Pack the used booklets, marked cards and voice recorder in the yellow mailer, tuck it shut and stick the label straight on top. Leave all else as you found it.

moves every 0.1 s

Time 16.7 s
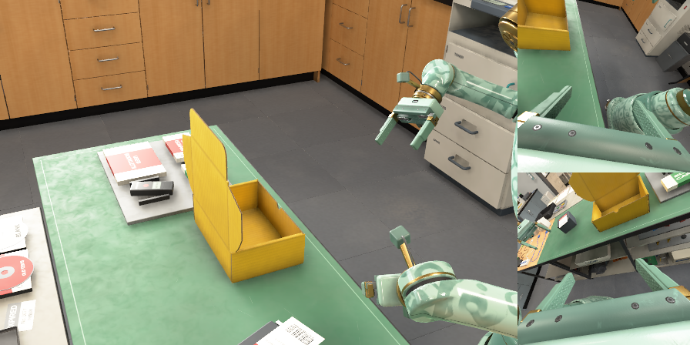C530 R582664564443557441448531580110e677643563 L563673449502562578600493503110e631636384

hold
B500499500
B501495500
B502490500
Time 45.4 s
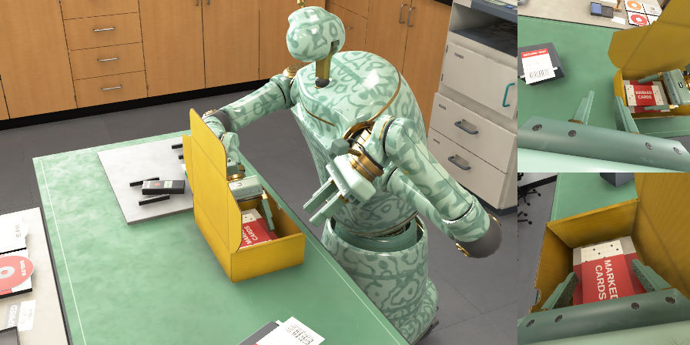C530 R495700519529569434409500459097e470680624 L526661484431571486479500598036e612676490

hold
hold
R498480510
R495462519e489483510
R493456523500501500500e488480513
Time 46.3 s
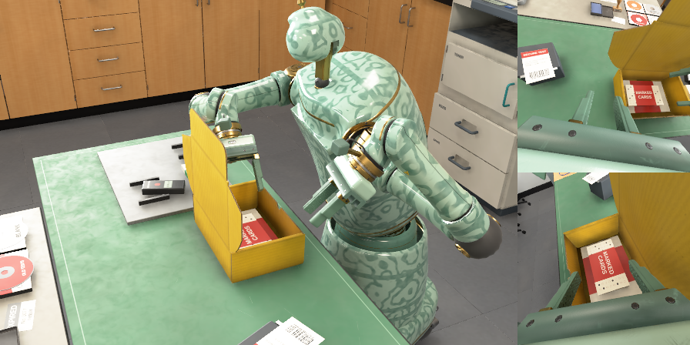C530 R490680533521570431404500471087e460671637 L526661484431571486479500598036e612676490

R474498545502531499496
R474501547502533499500
R473501547502533500495
R473501548502533500500
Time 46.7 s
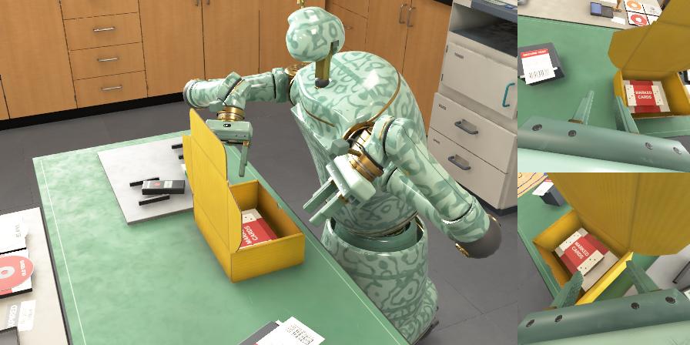C530 R478679553489570430401502517078e455666654 L526661484431571486479500598036e612676490

R473501547502533499495
R472502543503533499500e499470523
R469503536503534499495e503458517
R466505526502534499500e506456509
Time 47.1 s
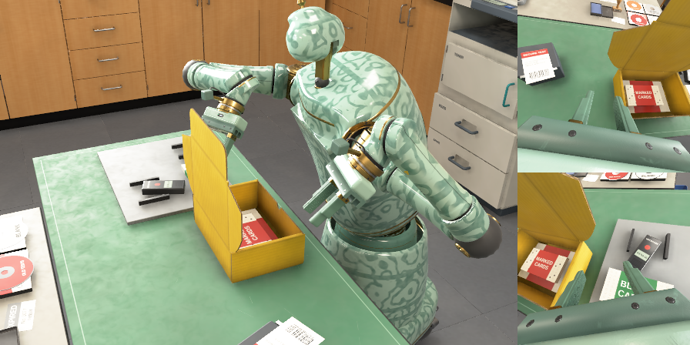C530 R466679572459572444421502561068e454654664 L526661484431571486479500598036e612676490

R463507518502533499495e508461499
R460508510502533499500e510467486
R458509504502533499495e511472477
R459510500503533500500e512478468
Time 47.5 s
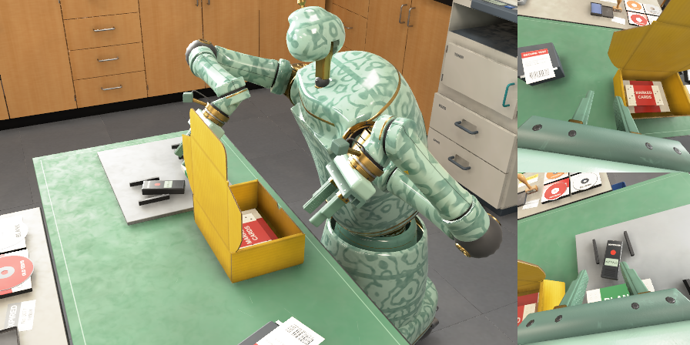C530 R447683578437574476466502594058e458639660 L526661484431571485479500598036e612676490

R462509499502531500500e511486468
R476505499501519500500e507494479
Re503497493
hold
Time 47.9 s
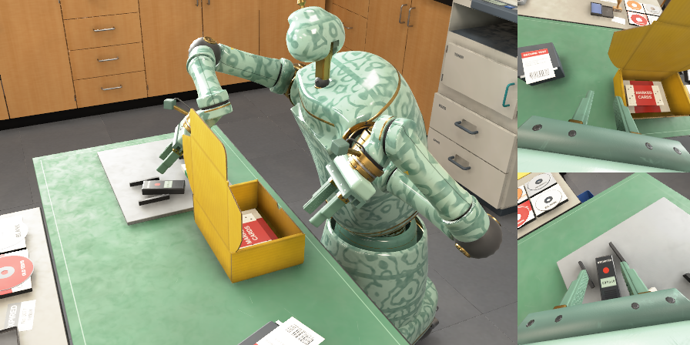C530 R436685578433574496495500600058e461635651 L526661484431571485479500598036e612676490

hold
R501500500500500500500
hold
R497508500
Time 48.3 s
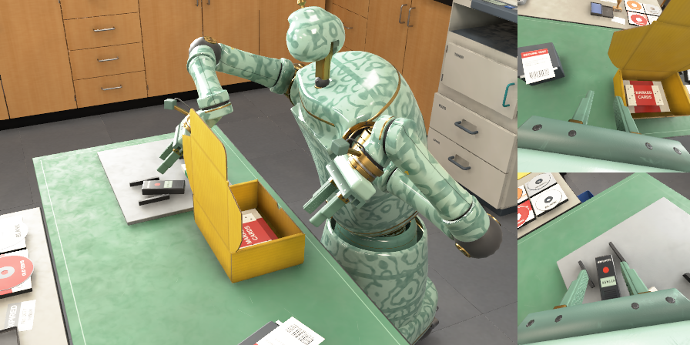C530 R436686578433574496495500600058e461635651 L526661484431571485479500598036e612676490

R491524498500499500500
R488533498e495515498
R489533499e496514497
R493523500e497511498
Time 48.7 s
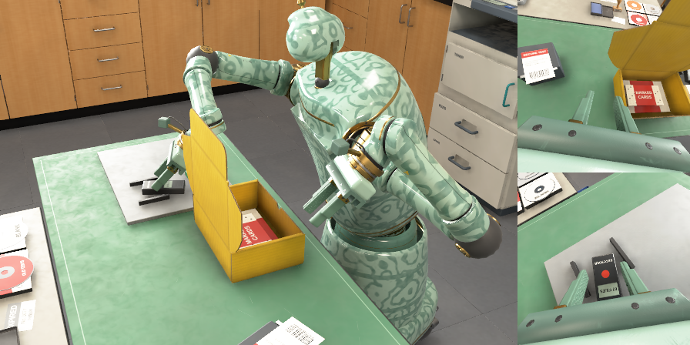C530 R431699577433574496494500600058e459642650 L526661484431571485479500598036e612676490

R498513500
R500505500500500500479
R501502500
R501501500
hold
R501501501500500500492
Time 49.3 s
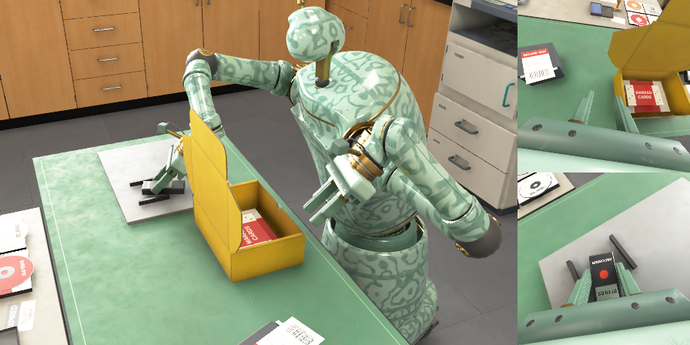C530 R431701577433574496494500600044e459643649 L526661484431571485479500598036e612676490

hold
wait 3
R501489500
R503478501499498500500
R512472503499492500500
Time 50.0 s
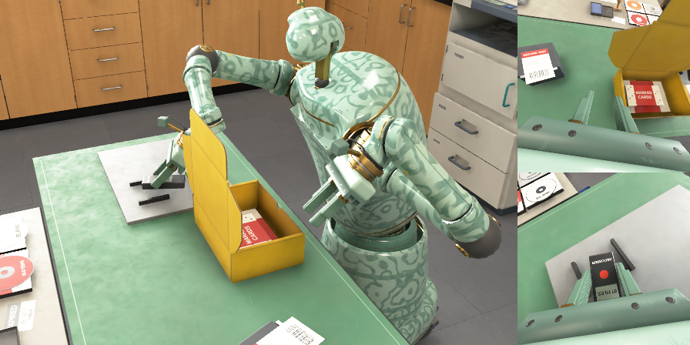C530 R432696577433574494491500600044e459641650 L526661484431571486479500598036e612676490

R523474506500484500500
R533476507500478500500
R539478508500474500500
R541479509500473500500
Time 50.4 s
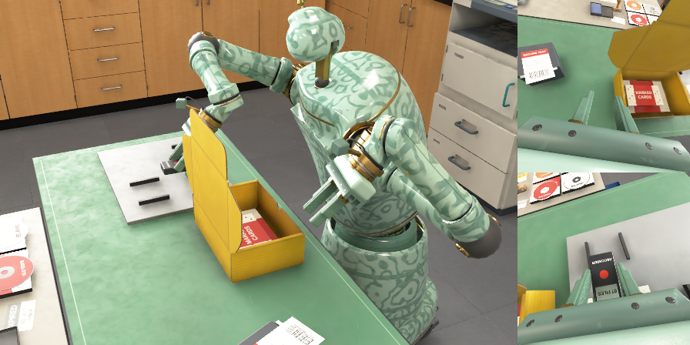C530 R444687580438574475463500593044e459635663 L526661484431571486479500598036e612676490

R541480507500472500500
R540483499500472500500
R538486490500473499500
R535490477500473499500
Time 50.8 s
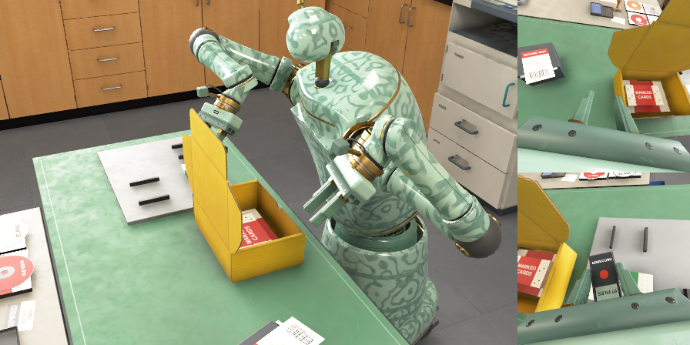C530 R463679579455574451426500567044e459635672 L526661484431571486479500598036e612676490

R531494466500473500500
R529498456499473500500
R528499451499474499500
R528499449499474499500e500511464
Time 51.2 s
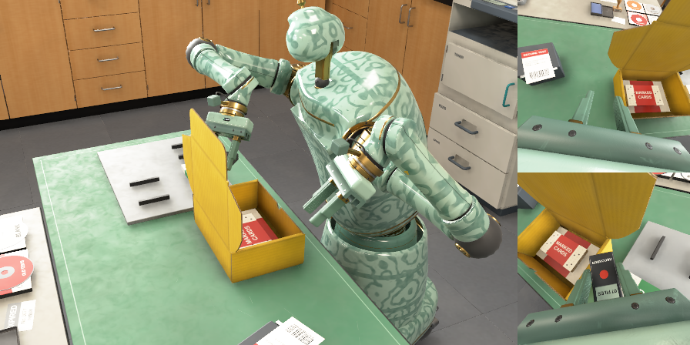C530 R474679562474575439408500538044e458639662 L526661484431571485479500598036e612676490

R528499449499473500500
R528500450499473500500
R528500451499474499500
R528499451499474499500
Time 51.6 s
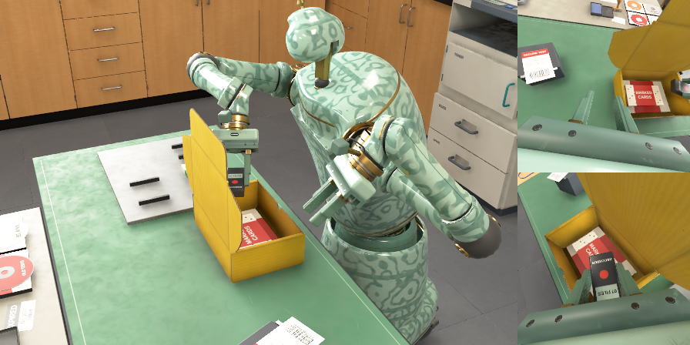C530 R487679538503575434400500495044e460645645 L526661484431571485479500598036e612676490

R528499451499474500500
R528500452498474500500
R526500456498476499500
R517500472499485499500
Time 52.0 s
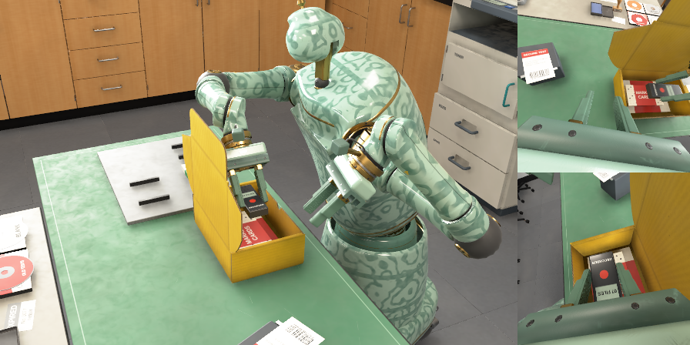C530 R497679521525575438407500463044e469651625 L526661484431571485479500598036e612676490

R507499490499494500500
hold
hold
hold
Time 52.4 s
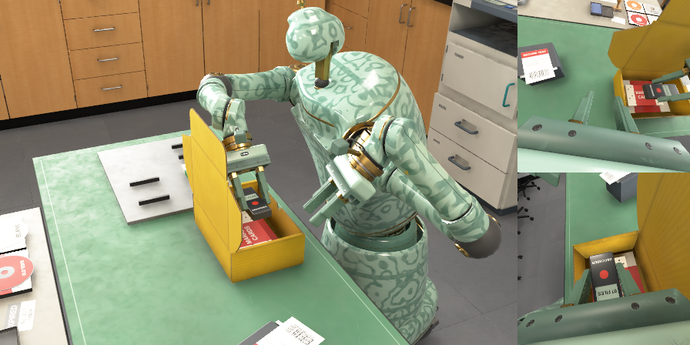C530 R499679518528574439409500458044e471651622 L526661484431571485479500598036e612676490

hold
R494515497500501500500
R489531495
R492537496500501500500
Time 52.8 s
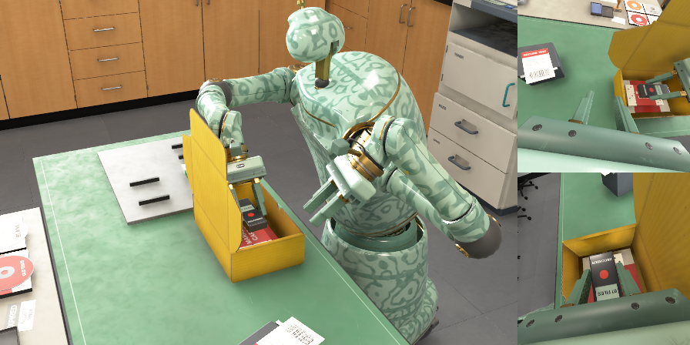C530 R496688517528574439409500459044e470655621 L526661484431571486479500598036e612676490

R497533499
R500521501
R500508501500500500518
R501502501
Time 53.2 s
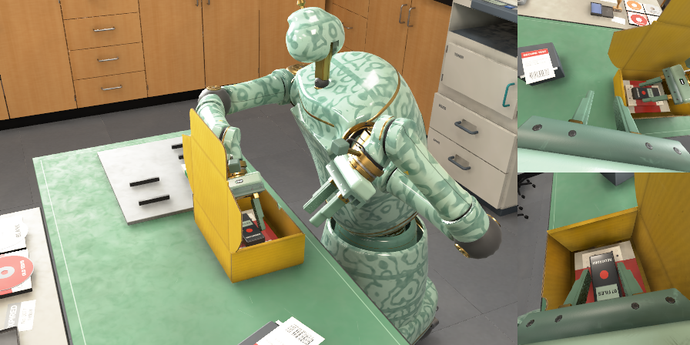C530 R495696517527574439409500459062e470661622 L526661484431571485479500598036e612676490

hold
hold
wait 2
R498481510
R496464520
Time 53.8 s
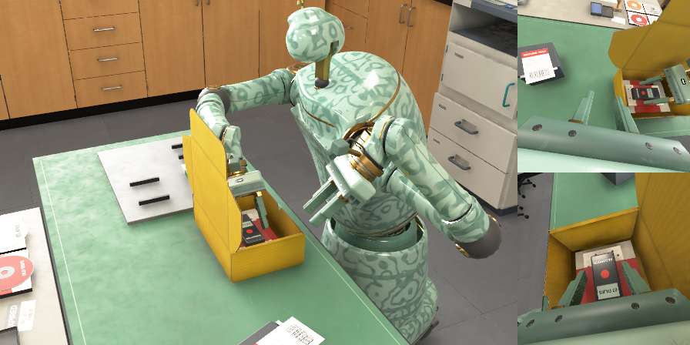C530 R495693518528574439409500459062e469660623 L526661484431571486479500598036e612676490

R495458527500502500500
R495462529500505500491
R495468535499510500500
R495473542499515500490
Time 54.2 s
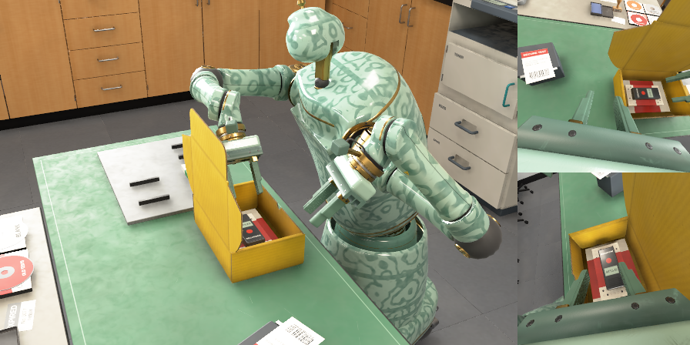C530 R493678529524574437407500464053e463649635 L526661484431571486479500598036e612676490

R495476547499519500500
R495478548500520500493
R495479548500520500500
R495480545499519500500
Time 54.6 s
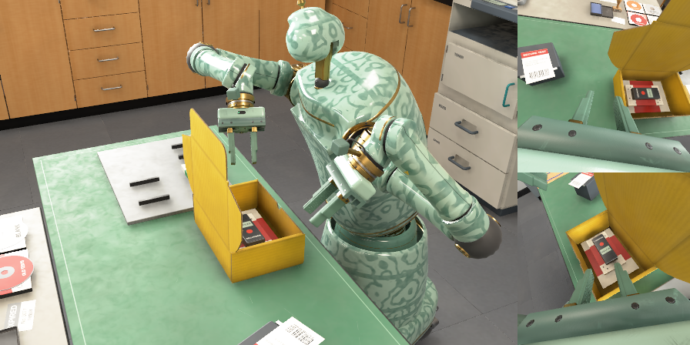C530 R491667551503572431400500495038e459639654 L526661484431571486479500598036e612676490

R497487529500512500500
R499495510
hold
R500500500500500500500
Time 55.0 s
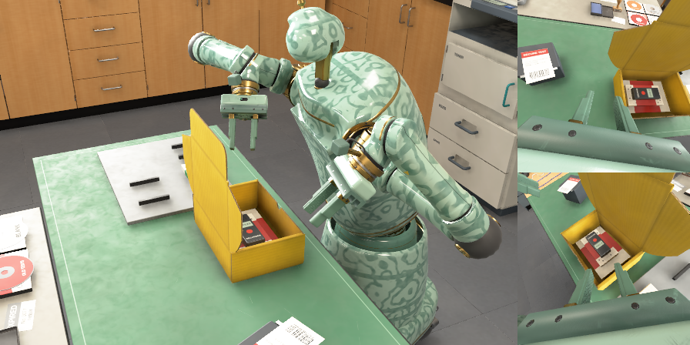C530 R490664558496572431400500506038e460635660 L526661484431571486479500598036e612676490

hold
hold
hold
B497503501
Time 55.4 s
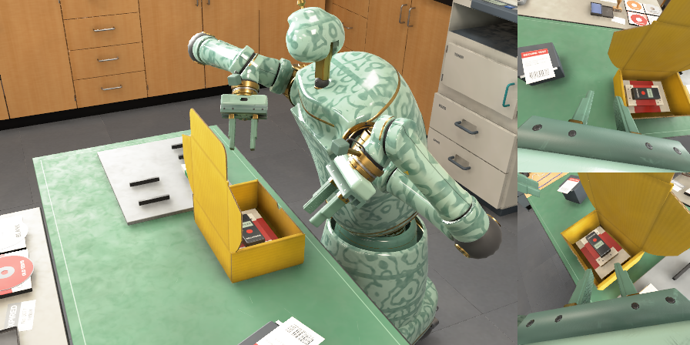C530 R490664558496572431400500506038e460635660 L526661484431571485479500598036e612676490

B492508502
B486514504
B480519506
B475524507
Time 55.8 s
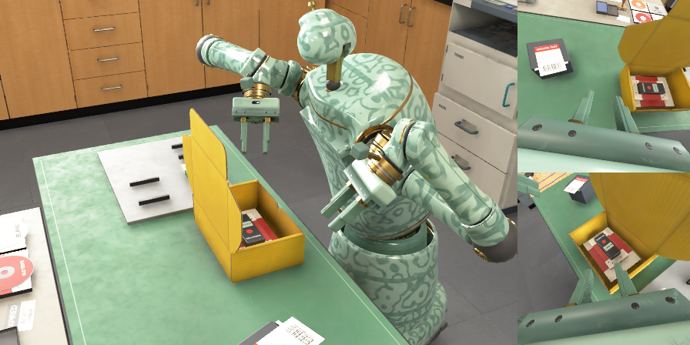C530 R497664554497572431400500504038e466635655 L534661480431571485478500598036e620676487

B471528508
B468532509
B465534510
B463535511
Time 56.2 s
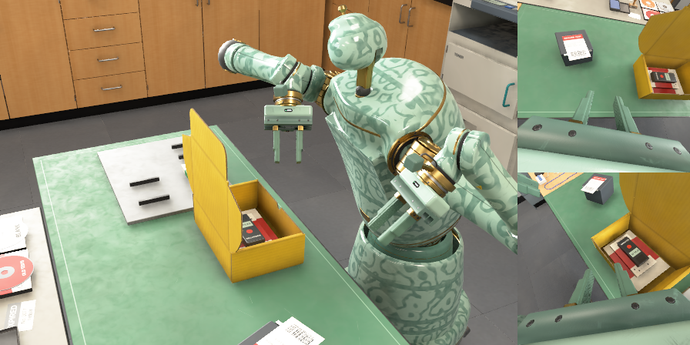C530 R520664541499572431400500501038e483635644 L559661468432571483475500597036e641676479

B462536511
B463536510
B464535510
B466533510
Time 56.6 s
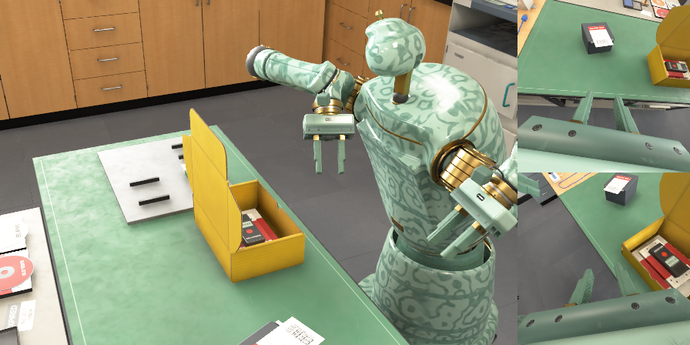C530 R543664529501572431400500498038e503635630 L584661458432571480472500596036e666676471

B469529509
B474525507
B479521506
B484516505
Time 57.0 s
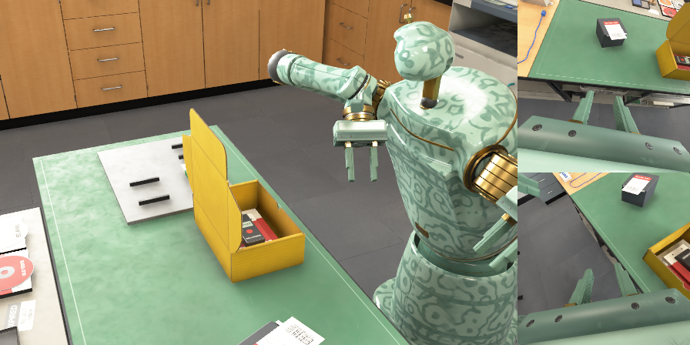C530 R557664522502572431400500496038e517635621 L600661452433571479470500596036e685676466

B489511504
B495505501
hold
hold
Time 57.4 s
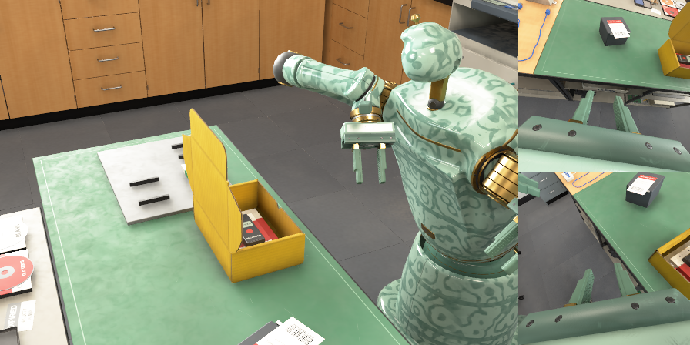C530 R561664520503572431400500496038e521635619 L604661450433571479470500595036e689676465

hold
hold
R481497512501502500500 L481498507500505499500
R462496523502504500500 L461497514500509498500
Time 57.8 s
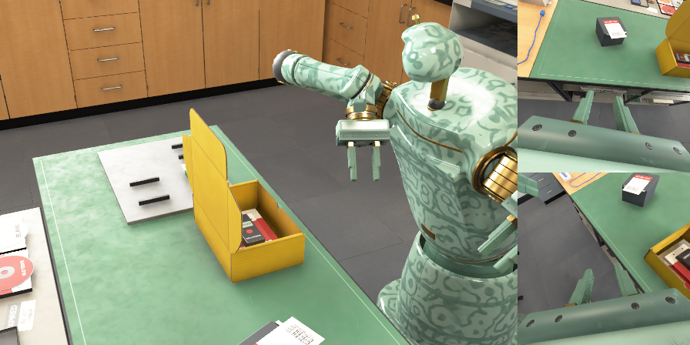C530 R558663522502572431400500497038e520635622 L601661451433571481473500596036e687675463

R454495528502505499500 L452496518500511497500
R456495527502505500500 L454496516500511498500
R457494527503504500500 L455496516500511498500
R456495527503504500500 L454496516499511498500
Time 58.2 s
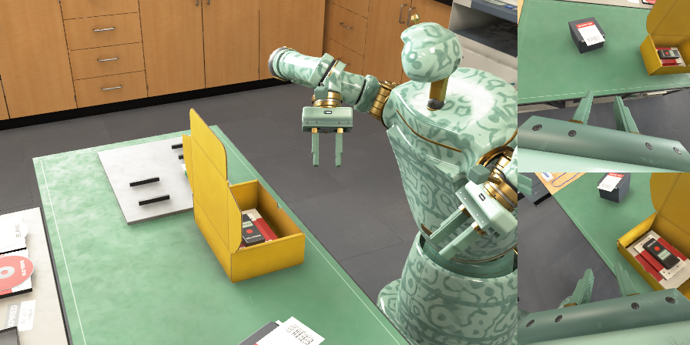C530 R538661534498574433400500504038e518638638 L581659458434574492489501599036e673664454

R455495527503505500500 L454496516499511498500
R455494527502505500500 L455496516500511498500
R456493527502505500500 L455495516500511498500
R456494527503505500500 L454495516500511499500e458481495
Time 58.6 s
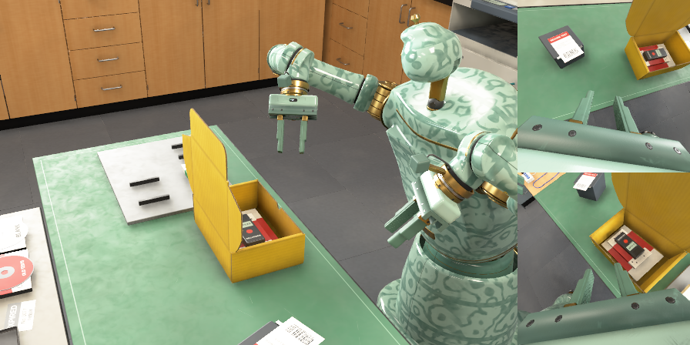C530 R516659547493577437401501512038e518640650 L558658466437577504508501600036e655655448

R456494527503505500500 L454496516500511499500e458481499
R456494527502505500500 L456496516499511498500e457483501
R455495527502505500500 L455496516499511498500e455484504
R455495527503505500500 L454495515500511499500
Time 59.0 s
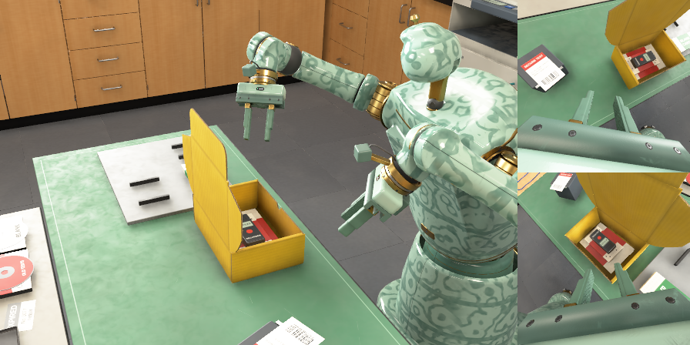C530 R496657559489579440402501519038e520641656 L538657473441580514525501597036e635647448

R457493527503505500500 L456494515500511499500
R456493527502505500500 L456495515500511498500
R455495527502505500500 L455496516500511498500
R459495525502505501500 L458496515500511499500
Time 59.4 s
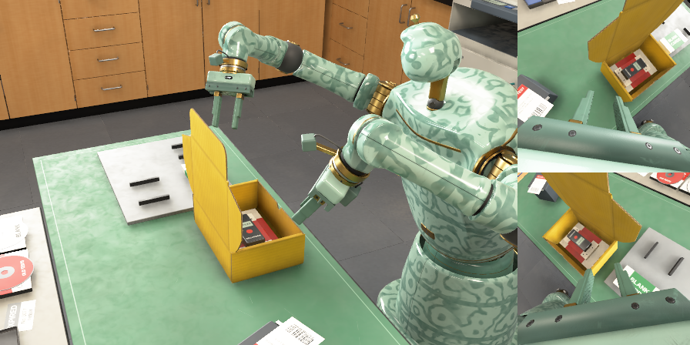C530 R476654571486581444403501526038e521640658 L518655479448582524541499591036e614642454

R475496515502503501500 L475496509
L492498503
L500498499500500501500
hold
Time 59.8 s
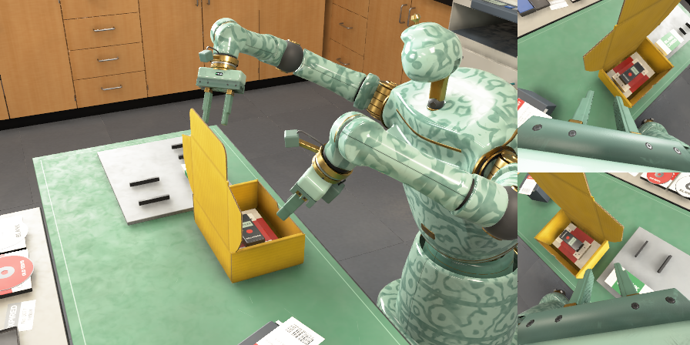C530 R472654574484582445404500527038e521639656 L514655481448582526544500590036e607640458

hold
R483499490 L484498493
R467499479 L467497486499500501500
R462504474 L460500485
